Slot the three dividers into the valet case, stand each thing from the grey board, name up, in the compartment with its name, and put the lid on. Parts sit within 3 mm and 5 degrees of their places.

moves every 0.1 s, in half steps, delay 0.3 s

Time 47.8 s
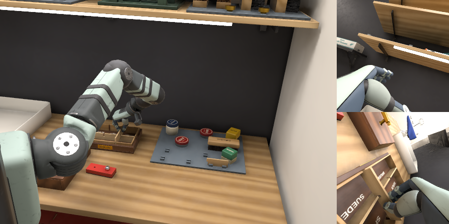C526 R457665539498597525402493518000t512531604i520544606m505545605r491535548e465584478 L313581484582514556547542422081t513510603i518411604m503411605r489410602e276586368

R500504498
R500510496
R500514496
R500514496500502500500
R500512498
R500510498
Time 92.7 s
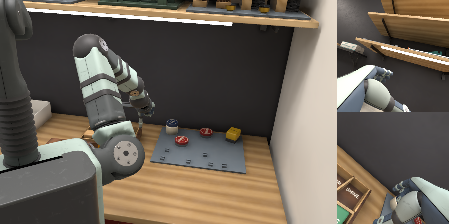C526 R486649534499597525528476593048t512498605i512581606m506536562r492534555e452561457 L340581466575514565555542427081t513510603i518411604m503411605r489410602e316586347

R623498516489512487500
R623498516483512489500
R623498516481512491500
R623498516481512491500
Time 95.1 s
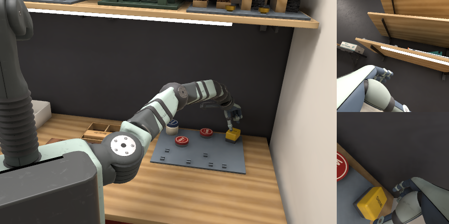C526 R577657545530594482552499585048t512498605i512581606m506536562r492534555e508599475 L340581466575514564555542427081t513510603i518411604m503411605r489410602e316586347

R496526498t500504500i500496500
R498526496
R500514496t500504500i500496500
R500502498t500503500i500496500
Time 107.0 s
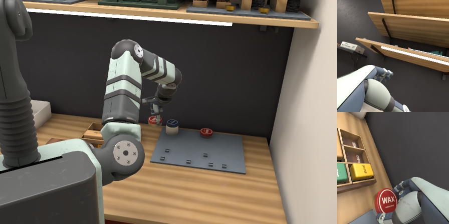C526 R490649538500600501468499595034t513508604i513572605m506537553r492535547e473565466 L340581466575514564555541427081t513510603i518411604m503411605r489410602e316586347

R381500516502484500500
R381502516500486500500
R387504517500486502500
R399510513500486502500
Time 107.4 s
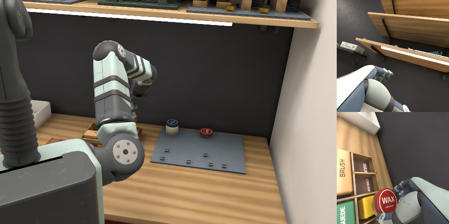C526 R464649542500600501456499590034t513508604i513572605m506537553r492535547e461567466 L340581466575514565555541427081t513510603i518411604m503411605r489410602e316586347

R415518510500484500500
R447524507502486500500
R478524503502490500500
R496516500
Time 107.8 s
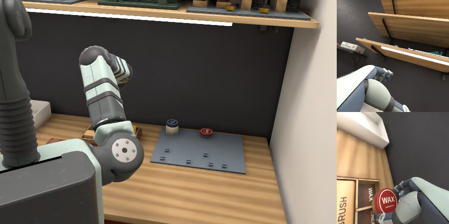C526 R439651546499600500446500584034t513508604i513572605m506537553r492535547e451571466 L340581466575514565555541427081t513510603i518411604m503411605r489410602e316586346

R502506498500498502500
hold
hold
hold
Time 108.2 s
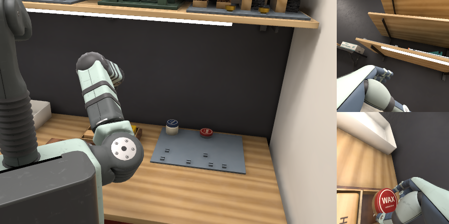C526 R431656547500600501440500580034t513508604i513572605m506537553r492535547e449576468 L340581466575514565555541427081t513510603i518411604m503411605r489410602e316586346

hold
hold
R504500498
hold
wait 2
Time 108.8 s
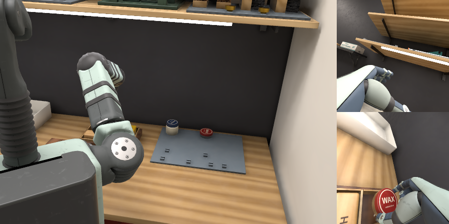C526 R431656547499600500440499580034t513508604i513572605m506537553r492535547e450576468 L340581466575514565555542427081t513510603i518411604m503411605r489410602e316586346

R502506498
R502514498
R504526496e491522509
R504536496
R502540498
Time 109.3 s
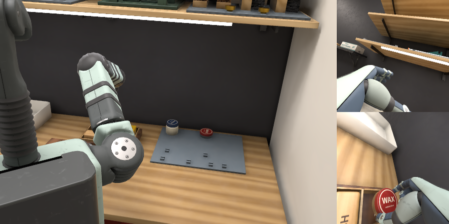C526 R432657547499600500440499580034t513508604i513572605m506537553r492535547e450576469 L340581466575514565555542427081t513510603i518411604m503411605r489410602e316586346

R500538498
R502530498
R502518498
R502508498
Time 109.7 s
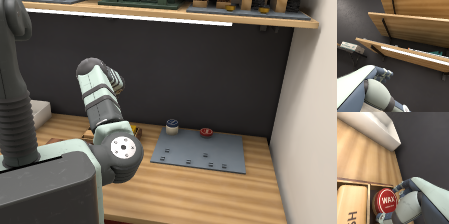C526 R432665547499600500440499580034t513508604i513572605m506537553r492535547e448581471 L340581466575514565555541427081t513510603i518411604m503411605r489410602e316586346

hold
hold
hold
R500502498
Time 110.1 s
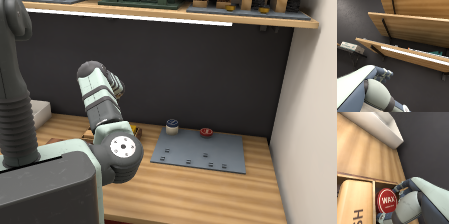C526 R432669547499600500440499580034t513508604i513572605m506537553r492535547e448583472 L340581466575514565555542427081t513510603i518411604m503411605r489410602e316586346

R498506500t501509500i501491500r500501500
Rt500503500i500497500r500501500
R502498498t500499500i500501500r500499500
Rr500499500
Rt500499500i500501500
Rt500499500
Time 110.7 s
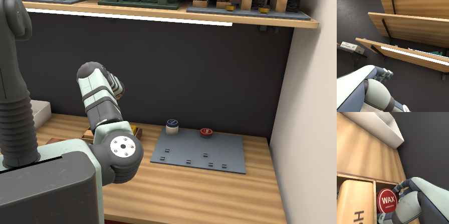C526 R432670547499600500440499580035t513507605i513572605m506537553r492536547e448584472 L340581466575514565555542427081t513510603i518411604m503411605r489410602e316586346

Rt500497500i500503500
Rt500496500i500504500
Ri500503500m500500501r500500501
R502492498i500501500m500499505r500499504
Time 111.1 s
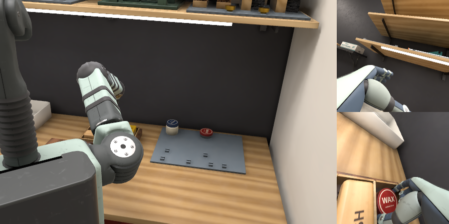C526 R432670547499600500440499580039t513505604i513575605m506537553r492535547e448584472 L340581466575514565555541427081t513510603i518411604m503411605r489410602e316586346

R502478498m500500505
R504458498502502500500m500500505r500499505
R512434499508506497500m500500505r500500505
R532420498513510493500t500497500i500502500r500500504
R568428499515514491500i500503500m500500503
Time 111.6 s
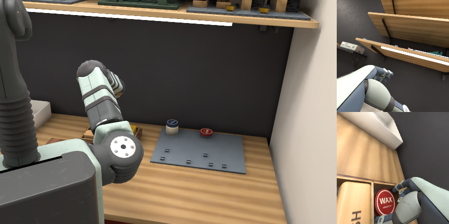C526 R432667547499600501440499580043t513502604i513577605m506537557r492534550e448583471 L340581466575514565555541427081t513510603i518411604m503411605r489410602e316586346

R600448503517516491500
R618470506515514491500
R626488504513514491500
R626498504513514491500
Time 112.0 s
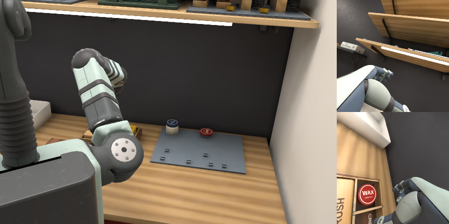C526 R442651547505599510447494585046t513499604i513580605m506537562r492534555e447572465 L340581465575513565555542427081t513510603i518411604m503411605r489410602e316586346

R624498504513514491500e535504518
R626500504513514491500e537508520
R624500504511514491500
R626500504505514490500
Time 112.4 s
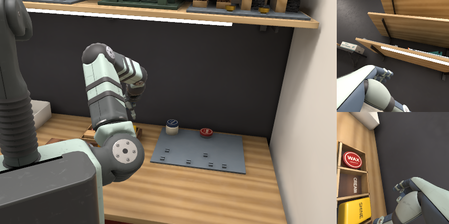C526 R470649549513597519456488589047t513499604i513580605m506537562r492534555e455568465 L340581466575514564555542427081t513510603i518411604m503411605r489410602e316586346

R626500506499514492500
R626500506496514494500
R624498506494514494500
R624500506494514496500
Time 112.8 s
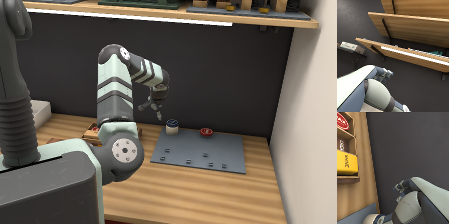C526 R497649550522595523464486592047t513499604i513580605m506537562r492534555e465570469 L340581466575514565555542427081t513510603i518411604m503411605r489410602e316586346

R622504506494516496500
R622514504494516496500
R612528505494516494500
R590548504494518494500
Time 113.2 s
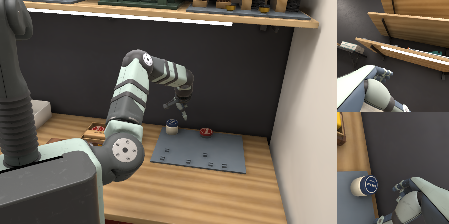C526 R525649551528595516474492596047t513499604i513580605m506537562r492534555e481574473 L340581466575514565555542427081t513510603i518411604m503411605r489410602e316586347

R558556504494516496500
R528546502496510496500
R508530499498506498500
R498512496
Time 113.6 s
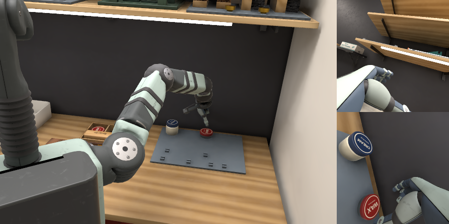C526 R547658552533594507487497599047t513499604i513580605m506537562r492534555e497585475 L340581466575514565555542427081t513510603i518411604m503411605r489410602e316586347

hold
hold
hold
hold
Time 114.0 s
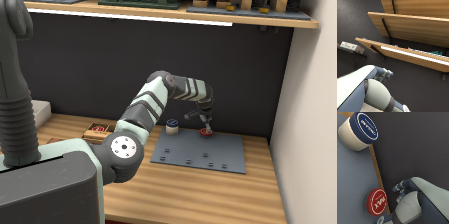C526 R549664552534594504491499600047t513499604i513580605m506537562r492534555e499590477 L340581466575514565555541427081t513510603i518411604m503411605r489410602e316586347

hold
R496496498
hold
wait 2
R498510498
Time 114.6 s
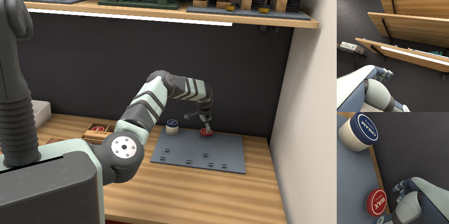C526 R549663552534594504490499600047t513499604i513580605m506537562r492534555e498590477 L340581466575514565555542427081t513510603i518411604m503411605r489410602e316586347

R496522498500500498500t500502500i500498500
R498528498t500505500i500495500
R498524498i500495500
R500514496t500505500i500495500
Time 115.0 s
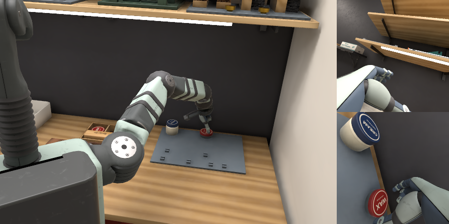C526 R549665552534594504490499600047t513499604i513580605m506537562r492534555e498591477 L340581466575514565555542427081t513510603i518411604m503411605r489410602e316586347

Rt500505500i500495500
R500498498i500494500
Rt500504500i500495500
Rt500502500
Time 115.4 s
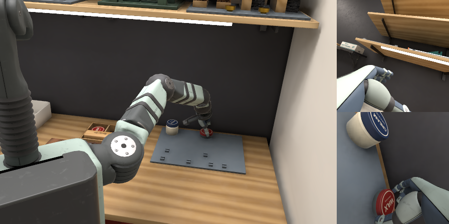C526 R548670552535594504490499600039t513504604i513574605m506537562r492534555e498594478 L340581466575514564555541427081t513510603i518411604m503411605r489410602e316586347

Rt500507500i500493500m500500498r500500499
Rt500512500i501488500m500500497r500500497
hold
R500496498t501513499i501488499m500500497
R500484498m500500497r500500498
R498466496500498500500r500500498
R490440495500486500500m500500497r500500498
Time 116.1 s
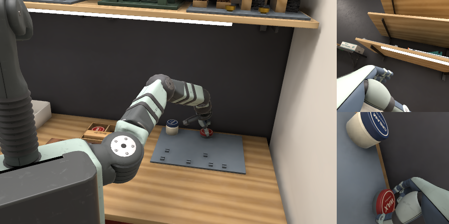C526 R549670553535594504490499600035t513506605i513571606m506537560r492534553e498594478 L340581466575514565555542427081t513510603i518411604m503411605r489410602e316586347

R478420495500474500500
R446420492500464500500m500500498r500501498
R414432490500458500500m500500498
R390452491500460500500
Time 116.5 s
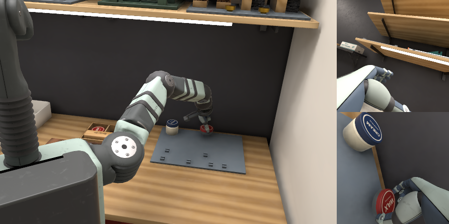C526 R548663552534594505486499599035t513507604i513571605m506537556r492534550e498589477 L340581466575514564555541427081t513510603i518411604m503411605r489410602e316586347

R382474490498466500500m500501498r500501498e432470499
R378488490498468500500e428480499
R378496490500468502500e434484498
R376498490500466502500
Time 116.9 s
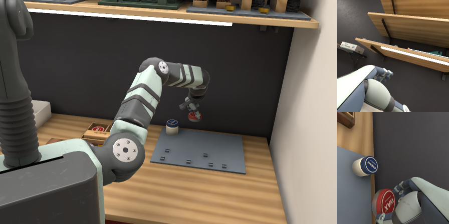C526 R531649551532594515459499591035t513507604i513571605m506537554r492535549e491578474 L340581466575514565555542427081t513510603i518411604m503411605r489410602e316586347

R378498490500466502500
R378498490500466500500
R378498490500466500500
R378500490498468500500
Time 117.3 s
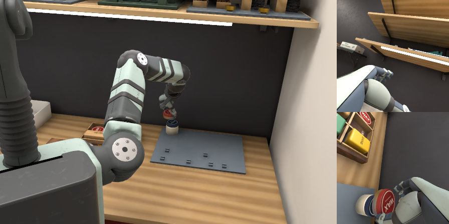C526 R504647550527594522437500578035t513507604i513571605m506538553r492536547e476574473 L340581466575514564555542427081t513510603i518411604m503411605r489410602e316586347

R380498490500468500500
R380498490500468502500
R378498490500470502500
R378502490500470500500
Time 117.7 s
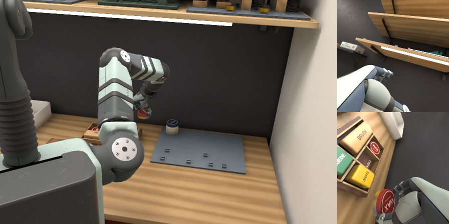C526 R477647549521594528420500560035t513507604i513571605m506538553r492536547e464573471 L340581466575514565555541427081t513510603i518411604m503411605r489410602e316586347

R382510490500470500500
R400520493500470502500
R422528495500468502500
R456530495500474500500
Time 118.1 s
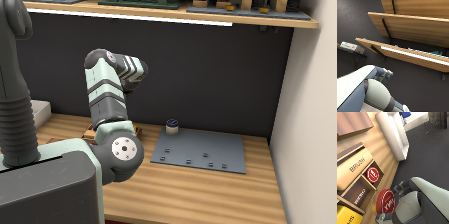C526 R449648547514594532408500539035t513507604i513571605m506538553r492536547e454574469 L340581466575514565555542427081t513510603i518411604m503411605r489410602e316586346

R484526497500482500500
R498516498
R502506498
R502502498
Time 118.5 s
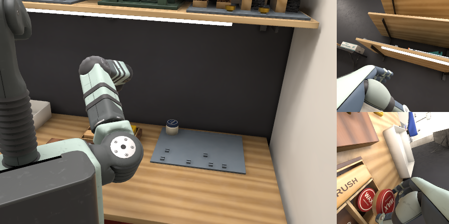C526 R432653547507594534402500518035t513507604i513571605m506538553r492536547e450580471 L340581466575514565555541427081t513510603i518411604m503411605r489410602e316586346

hold
hold
R502498498
hold
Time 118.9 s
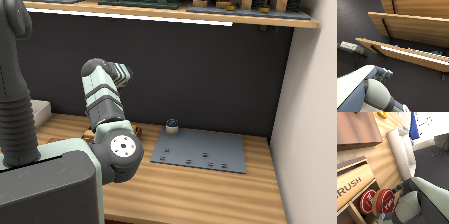C526 R431656547505594534401500514035t513507604i513571605m506538553r492536547e451582473 L340581465575514565555542427081t513510603i518411604m503411605r489410602e316586346

hold
R502498498
R504498498
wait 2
Rt499512499
hold
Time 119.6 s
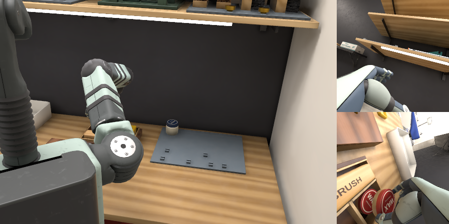C526 R431656547505594534401500514035t513507604i513571605m506538553r492536547e451582473 L340581466575514565555542427081t513510603i518411604m503411605r489410602e316586346

R502502496
R500508496500498500500
R500518496e494520506
R502526496
R500526496
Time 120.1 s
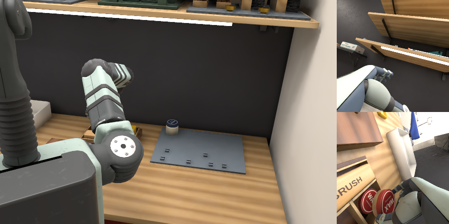C526 R431656546505594534401500515035t512507604i513571605m506538553r492536547e451582473 L340581466575514565555542427081t513510603i518411604m503411605r489410602e316586346

R500522496t502512499
R502512498
R502504498
hold
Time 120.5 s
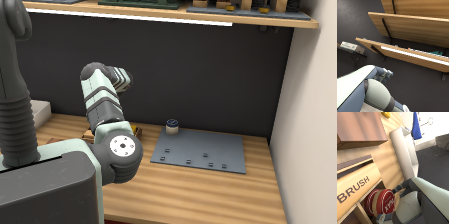C526 R431661546505594534401500514035t512507604i513571605m506538553r492536547e450585474 L340581466575514565555541427081t513510603i518411604m503411605r489410602e316586346

hold
R502502498
R500506498t500509500i501491500
Rt500503500i500497500
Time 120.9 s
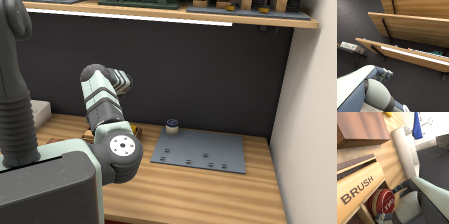C526 R431663546505594534401500514035t513507604i513571605m506538553r492536547e450586474 L340581466575514565555542427081t513510603i518411604m503411605r489410602e316586346

Rt500499500i500501500
R502498498
Rt500499500i500501500
Ri500501500
Rt500497500i500503500
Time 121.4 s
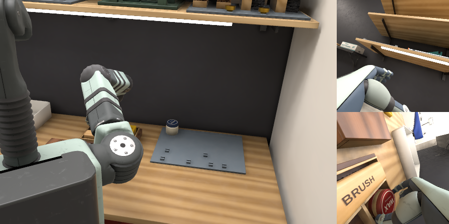C526 R431664546505594534401500514038t513505604i513572605m506538553r492536547e450587474 L340581466575514565555542427081t513510603i518411604m503411605r489410602e316586346

Rt500496500i500504500m500499503r500499502
Rt500497500m500500505r500498505
R502494498t500499500m500500505r500498506
R502482498m500500505
R506466500500506502500t500499500i500502500m500500504r500500504
R522448501500518502500m500499504
R546438503500528504500i500501500
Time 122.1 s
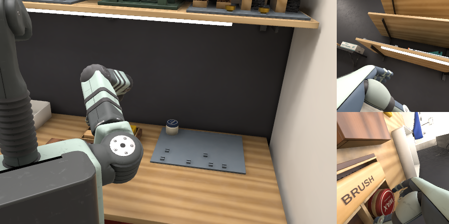C526 R431663546505594534401500514043t513501604i513577605m506537557r492534552e450587474 L340581466575514565555541427081t513510603i518411604m503411605r489410602e316586346

R580448507500532504500
R607466513500532504500
R619482514500528504500
R623492514500526504500
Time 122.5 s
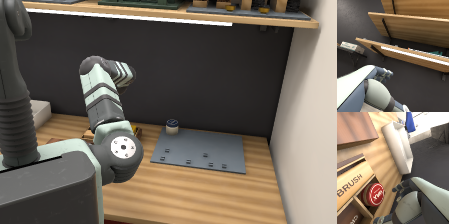C526 R438652547508594533404498528045t513500604i513578605m506536562r492534555e450579471 L340581465575514565555542427081t513510603i518411604m503411605r489410602e316586346

R621498514500526504500
R619498514500528502500
R619498514500528498500
R619500514498526496500
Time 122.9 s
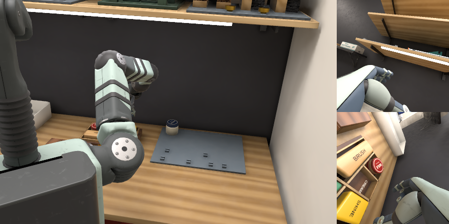C526 R464649550512594531413495548045t513500604i513578605m506536562r492534555e462575472 L340581466575514564555542427081t513510603i518411604m503411605r489410602e316586346

R617502514498524496500
R613508514500524498500
R599514513500528498500
R578520509498528496500
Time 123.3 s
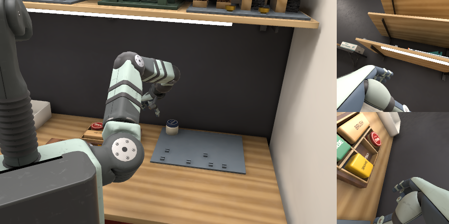C526 R491649553519595527424497565045t513500604i513578605m506536562r492534555e475576474 L340581466575514565555542427081t513510603i518411604m503411605r489410602e316586346

R542524505498522496500e499522512
R516522501500514498500
R502510498500506498500
hold
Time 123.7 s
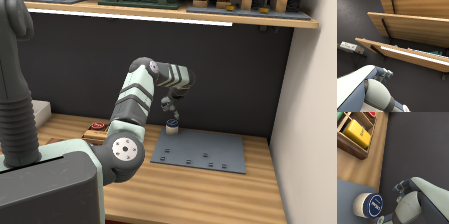C526 R511653556525594521438499579045t513500604i513578605m506536562r492534555e485580476 L340581466575514565555542427081t513510603i518411604m503411605r489410602e316586347

hold
hold
hold
hold
R498498500
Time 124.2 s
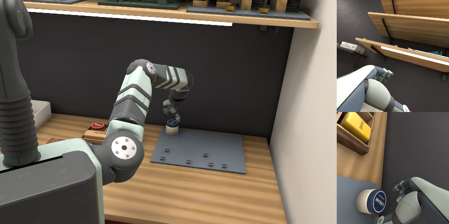C526 R511655556527594520442500581045t513500604i513578605m506536562r492534555e484582477 L340581466575514565555542427081t513510603i518411604m503411605r489410602e316586347

hold
R498498498
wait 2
R500506500500500502500
R500514500498500502500
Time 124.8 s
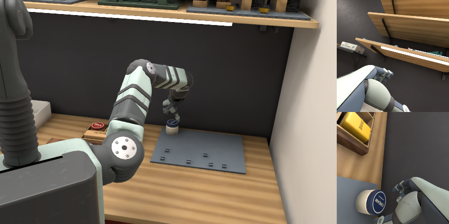C526 R511655556527594520442500581045t513500604i513578605m506536562r492534555e484582477 L340581466575514565555542427081t513510603i518411604m503411605r489410602e316586347

R500524500498500502500
R500530500t499503500i500498500
R502526498t499506500i500495500
R500518498500500500500i500495500
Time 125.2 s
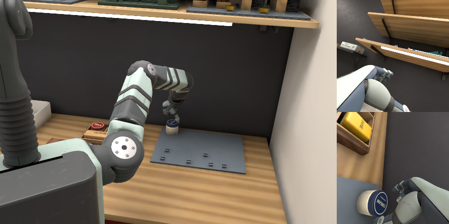C526 R511658556526595519442500581045t513500604i513578605m506536562r492534555e484583477 L340581466575514565555542427081t513510603i518411604m503411605r489410602e316586347

Rt500505500i500495500
R500500498t500501500i500495500
Rt500499500i500495500
Ri500495500
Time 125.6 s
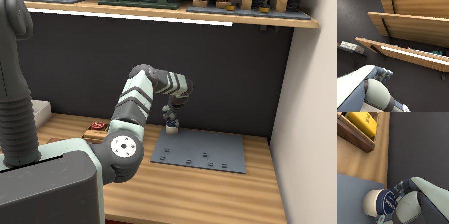C526 R511663556526595518442500581037t512505604i513573605m506536562r492534555e485587479 L340581466575514565555542427081t513510603i518411604m503411605r489410602e316586347

Ri500495500
Ri500495500
Rt500504500i500497500
Rt501512500i501492499m500500499r500500499
Rt501519499i501486498m500500497r500500497
Rt501519499i502484497
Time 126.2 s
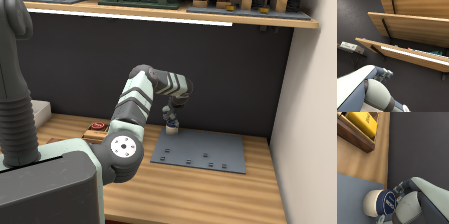C526 R511663557526595518442500581035t512504604i512566605m506536562r492534555e485587479 L340581466575514565555542427081t513510603i518411604m503411605r489410602e316586347

R500498496t501520498i502482496m500500497
Rm500500497r500500498
Rr500500498
Rm500500497r500500498
hold
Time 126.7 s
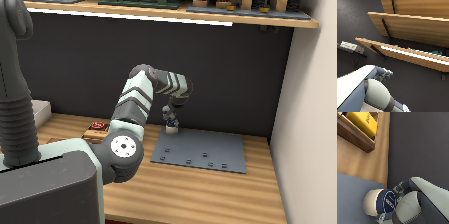C526 R511663556526595518442500581032t512507605i513566605m506536559r492534552e485587479 L340581466575514565555542427081t513510603i518411604m503411605r489410602e316586347

Rm500500497r500501498
R500490498
R500478498
R496456496500498500500m500501499r500501498
R486430495500492500500
R463420489500488500500
